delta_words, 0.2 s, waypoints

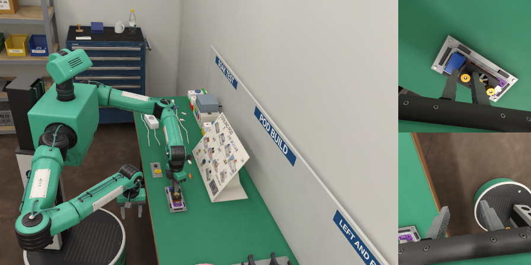R -178 1055 979, 1 100 0, -97 1 -23, 55. L -13 1115 1227, 0 100 0, 59 0 -81, 23. Base. Camera 1167, 5 54 84, 100 -10 0

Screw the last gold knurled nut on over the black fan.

R right 0 L right 1 down 1 ccw 28 open 1 B500500500
